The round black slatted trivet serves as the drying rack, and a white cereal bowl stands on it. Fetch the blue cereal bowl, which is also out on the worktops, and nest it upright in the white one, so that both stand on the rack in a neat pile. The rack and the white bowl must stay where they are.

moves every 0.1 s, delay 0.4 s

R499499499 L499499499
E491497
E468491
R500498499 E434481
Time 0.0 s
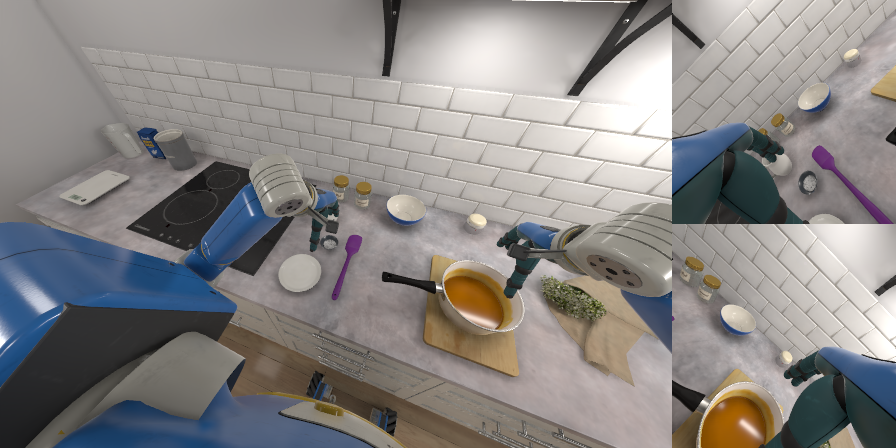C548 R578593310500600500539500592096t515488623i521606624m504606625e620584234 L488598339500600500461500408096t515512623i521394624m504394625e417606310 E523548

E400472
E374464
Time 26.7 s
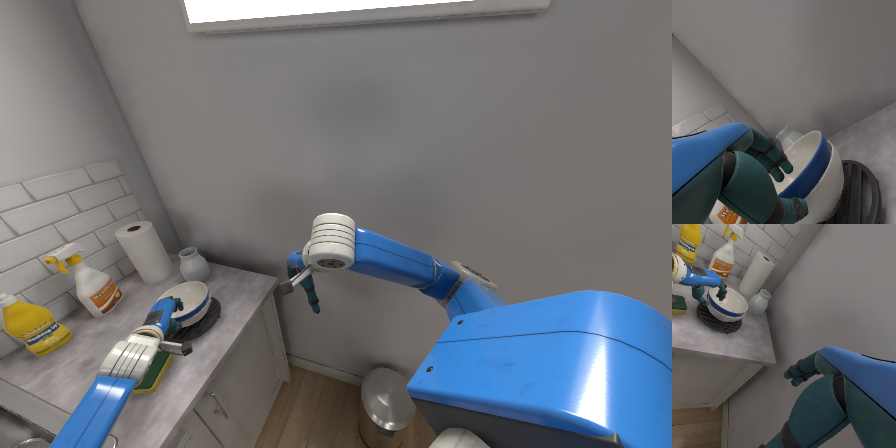C532 R476599341500600500445500584096t515488623i521606624m504606625e562590333 L379640354481585549531553421042t516482624i521424625m504425625e400618227 E467531

L513470465e490500475
L513474464e492501474
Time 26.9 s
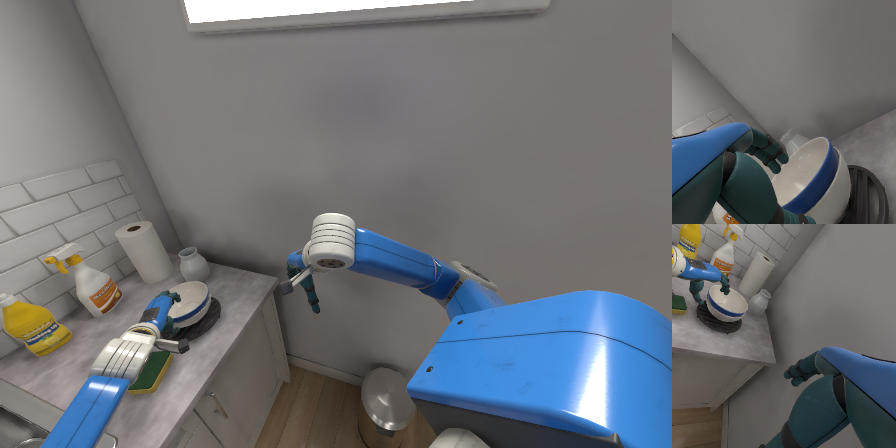C532 R476599341500600500445500584096t515488623i521606624m504606625e562590333 L380635352481585549531553421069t516496624i521411625m504413625e399618226 E467531

L512477466e495501477
L510480471e496500481
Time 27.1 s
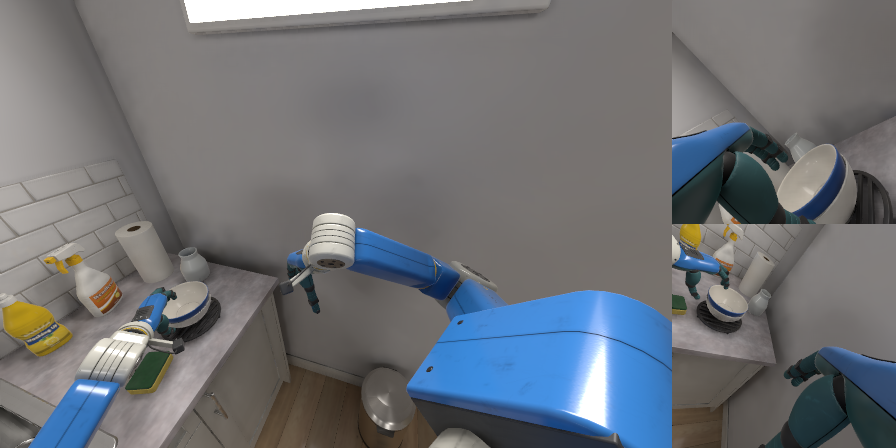C532 R476599341500600500445500584096t515488623i521606624m504606625e562590333 L382629348481585549531553421073t516497624i521409625m504409625e397617223 E467531

L509484477e497499486
L507488483
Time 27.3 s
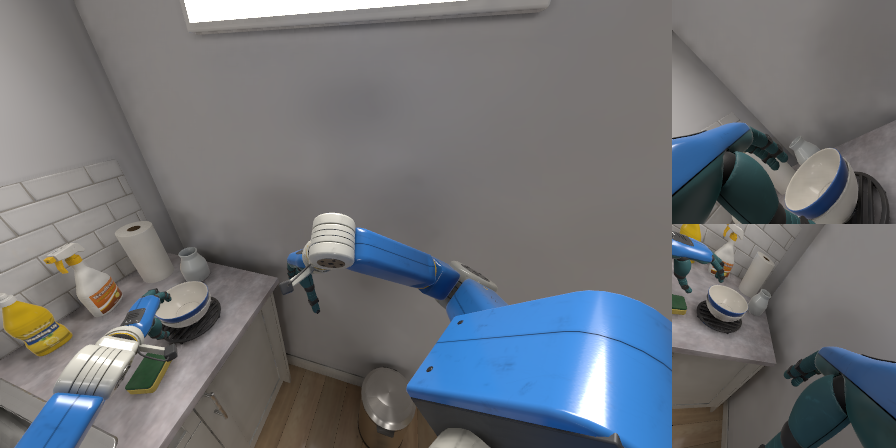C532 R476599341500600500445500584096t515488623i521606624m504606625e562590333 L384623341481585549531553421073t516498624i521409625m504409625e395617218 E467531

L504493490
L501496496
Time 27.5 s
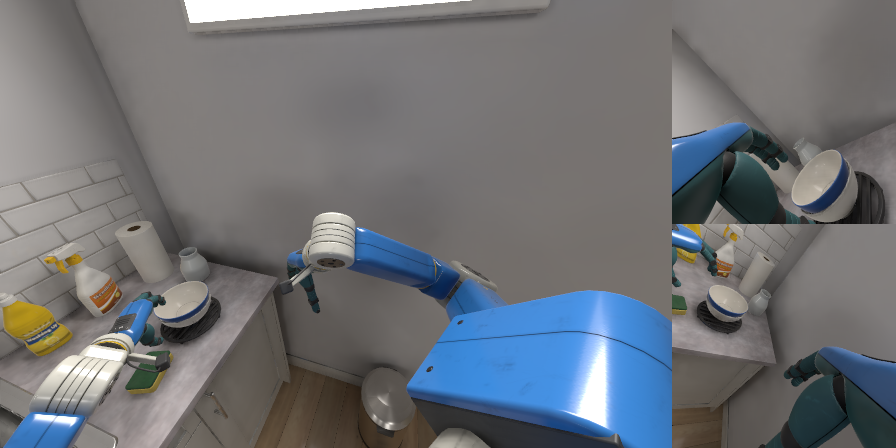C531 R476598341500600500445500584096t515488623i521606624m504606625e562590333 L387619335481585549531553421073t516498624i521409625m504409625e394618213 E467531

hold
hold
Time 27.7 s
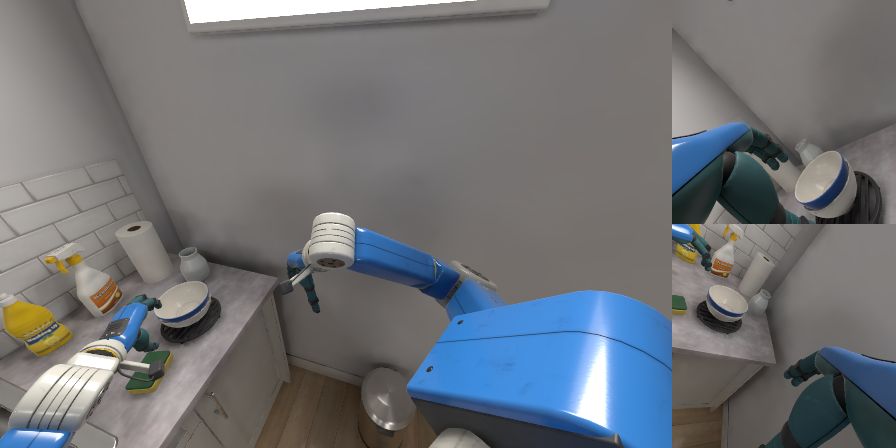C531 R476598341500600500445500584096t515488623i521606624m504606625e562590333 L388616330481585549531553421073t516498624i521409625m504409625e394618210 E467531

hold
hold
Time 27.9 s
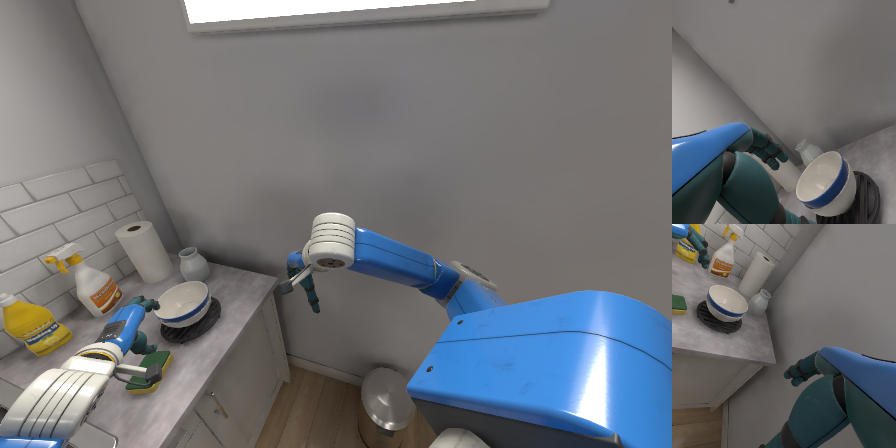C531 R476598341500600500445500584096t515488623i521606624m504606625e562590333 L389615329481585549531553421073t516498624i521409625m504409625e393618208 E467531

hold
hold
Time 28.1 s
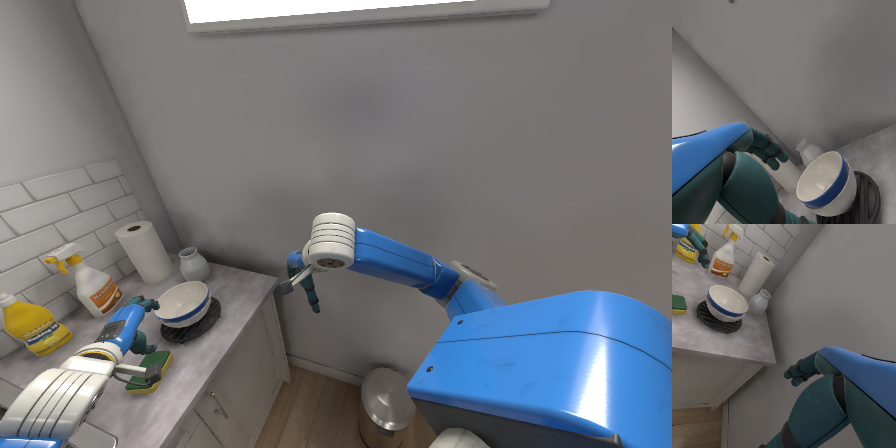C531 R476598341500600500445500584096t515488623i521606624m504606625e562590333 L389615329481585549531553421073t516498624i521409625m504409625e393618208 E467531

hold
hold
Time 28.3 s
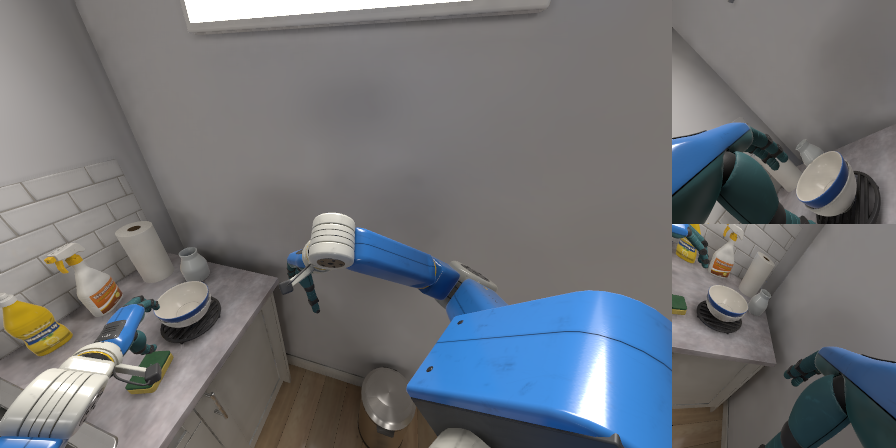C531 R476599341500600500445500584096t515488623i521606624m504606625e562590333 L389615329481585549531553421073t516498624i521409625m504409625e393618208 E467531

hold
hold
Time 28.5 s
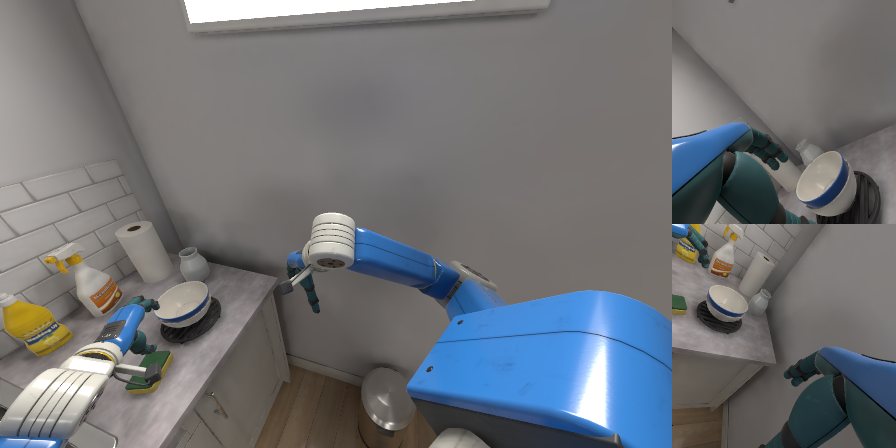C531 R476598341500600500445500584096t515488623i521606624m504606625e562590333 L389615329481585549531553421073t516498624i521409625m504409625e393618208 E467531

hold
hold
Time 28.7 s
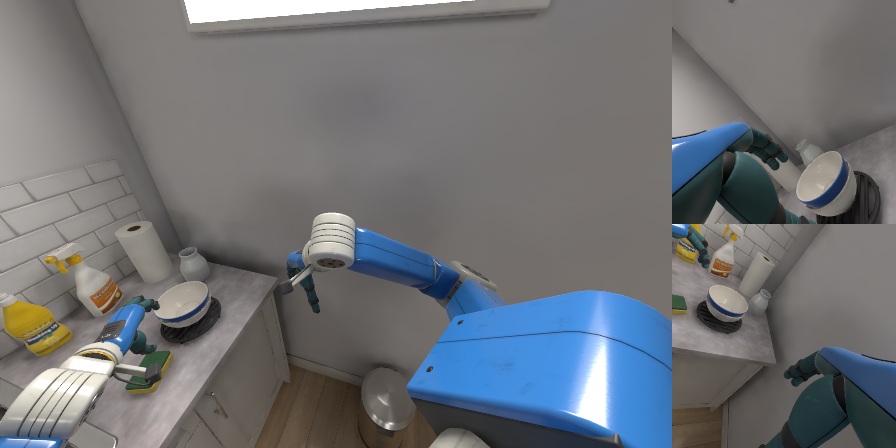C531 R476598341500600500445500584096t515488623i521606624m504606625e562590333 L389615329481585549531553421073t516498624i521409625m504409625e393618208 E467531

done
